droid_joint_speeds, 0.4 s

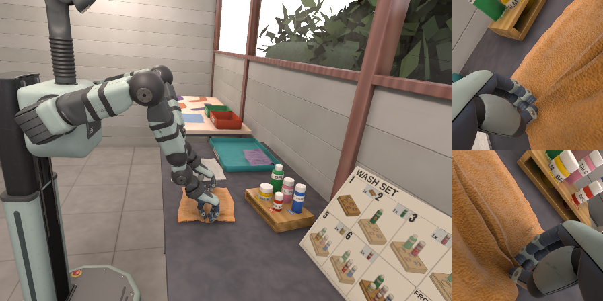R joints 118 7 13 105 6 24 -13, 535 -147 14, 1 1 -100, 99 17 1, 2, tips 13 27 103, 18 41 103, 4 43 103, -11 42 102. L joints 115 -11 26 97 30 18 18, 533 45 15, 0 0 -100, -100 -4 0, 2, tips 14 -44 98, 18 -57 105, 3 -59 104, -10 -54 102. Torso joints 717. Base. Camera 457 -994 578, 13 93 -34, 99 -11 8

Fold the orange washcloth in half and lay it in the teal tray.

[0.00, 0.00, 0.00, -0.01, 0.00, 0.00, 0.00, 1.00, 0.002, 0.015, -0.011, -0.003, -0.017, -0.007, 0.002, -0.016, -0.003, 0.000, -0.004, 0.000, -0.01, -0.01, 0.00, -0.01, 0.00, 0.00, 0.00, 1.00, 0.000, -0.003, -0.003, 0.000, 0.003, -0.001, 0.000, 0.006, -0.002, 0.000, 0.006, 0.000, 0.000, 0.000, 0.000, 0.000]
